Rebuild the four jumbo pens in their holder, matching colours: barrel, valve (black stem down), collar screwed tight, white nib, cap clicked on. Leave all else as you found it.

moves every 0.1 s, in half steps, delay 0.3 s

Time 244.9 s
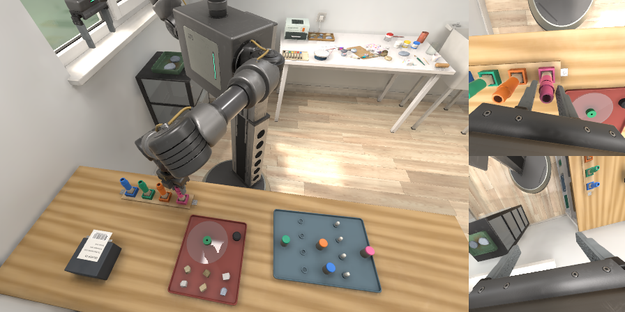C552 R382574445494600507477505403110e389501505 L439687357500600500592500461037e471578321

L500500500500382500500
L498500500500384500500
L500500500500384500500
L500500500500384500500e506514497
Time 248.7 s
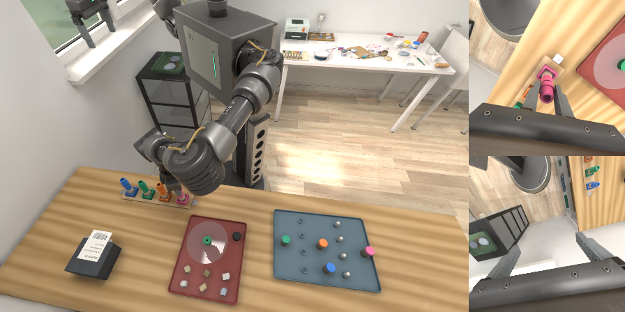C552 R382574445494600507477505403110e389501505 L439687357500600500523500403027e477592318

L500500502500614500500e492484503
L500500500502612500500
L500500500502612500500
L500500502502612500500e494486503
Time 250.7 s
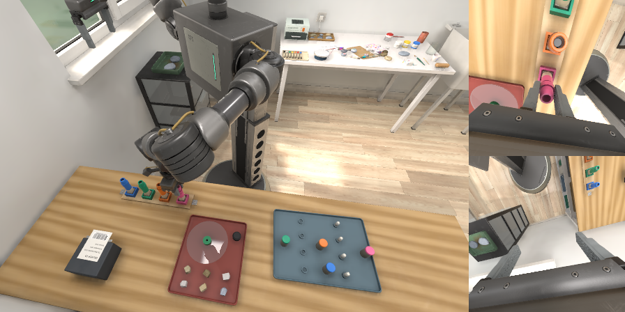C552 R382574445494600507477505403110e390502505 L439687357500600500538500592027e472580320

L500500500502614500500e502500498
L500500500500612500500e505508494
L502500500500612500500
L500500502500614500500
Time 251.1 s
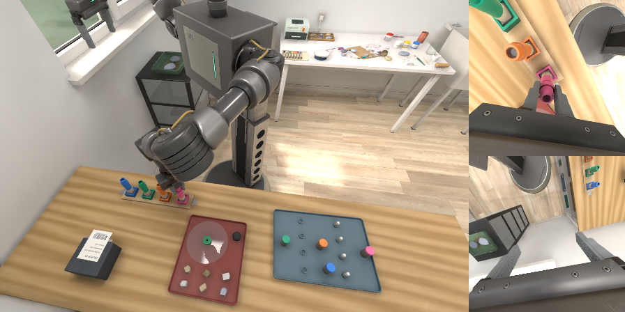C552 R382574445494600507477505403110e389501505 L439687357500600499592500539027e471580320

L500500502500590498500
L500500502500550498500
hold
hold
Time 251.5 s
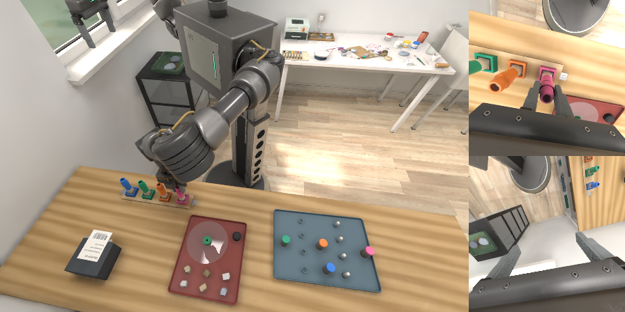C552 R382574445494600507477505403110e389501505 L439687357500600500593500464027e471580321

hold
L500500500502500500510
hold
hold
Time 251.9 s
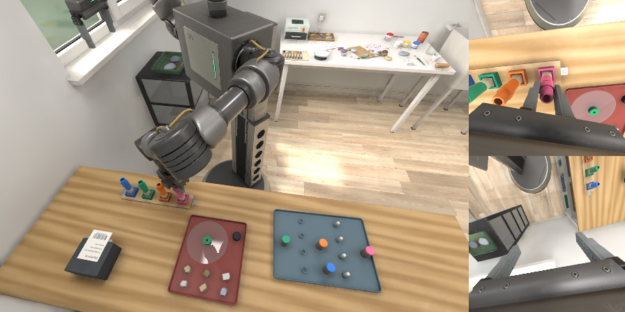C552 R382574445494600507477505403110e389501505 L439687357500600499588499452027e471580321

hold
L502500500500474500500
L502500500500432500500
L500500500500398500500
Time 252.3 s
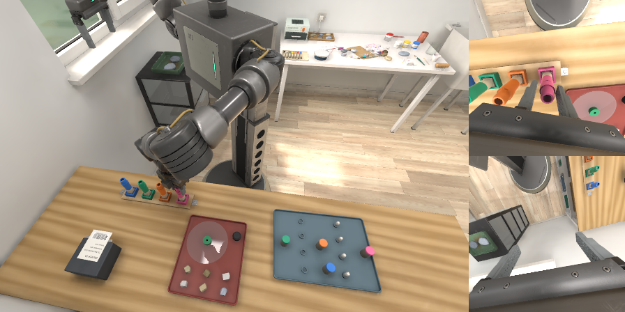C552 R382574445494600507477505403110e389501505 L439687357500600500588500452037e471580321

L498500500500384500500
L500500500500382500500e504512498
L500500500500380500500
L500498500498382500500
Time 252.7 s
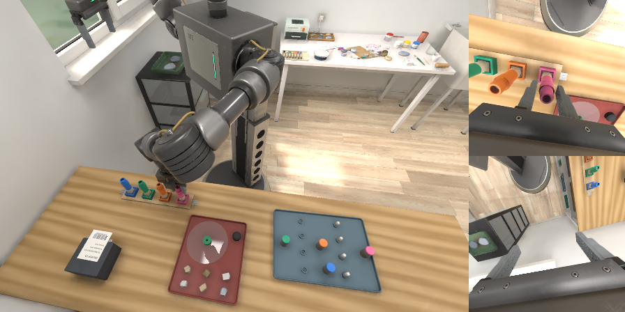C552 R382574445494600507477505403110e389501505 L439687357500600500600500499037e473583319

L500500500500380500500
L502500500500382500500
L500500500500382500500
L500500500498382500500e502508498
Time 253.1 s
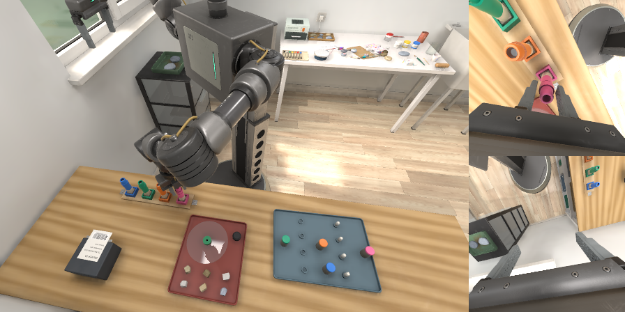C552 R382574445494600507477505403110e389501505 L439687357500600500569500572037e474586319

L500500500500382500500
L500500500500380500500
L500500500500382500500
L500500500500382500500
